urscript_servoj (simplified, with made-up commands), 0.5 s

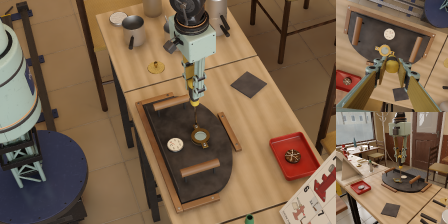R joints 39 33 103 0 43 132, 616 -469 218, 0 0 -100, -16 99 0, 31. Torso joints 162. Camera 283 -1513 1411, 15 63 -76, 95 -30 -6
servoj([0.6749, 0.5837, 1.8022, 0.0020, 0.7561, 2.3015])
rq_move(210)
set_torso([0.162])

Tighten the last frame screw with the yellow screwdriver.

servoj([0.6746, 0.5829, 1.8017, 0.0010, 0.7577, 1.5016])
rq_move(226)
